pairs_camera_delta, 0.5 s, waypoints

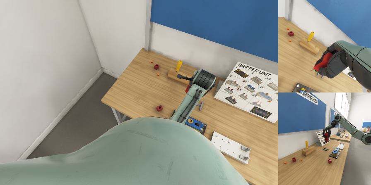R 317 -39 817, 1 49 87, 53 -74 41, 35, tips 20 27 149, 30 81 150, 8 81 150, -13 51 67. Base. Camera 942, 0 -51 -86

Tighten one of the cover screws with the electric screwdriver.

position x=-26 y=+85 z=-35 rotation rx=-1.0 ry=-0.2 rz=+0.7 grip=-15 thumb thumb_x=+4 thumb_y=+38 thumb_z=-13 index index_x=-2 index_y=-21 index_z=-7 middle middle_x=-1 middle_y=-18 middle_z=-7 ring ring_x=+0 ring_y=-1 ring_z=+1 | base forward=+0 left=+0 turn_left=+0.0
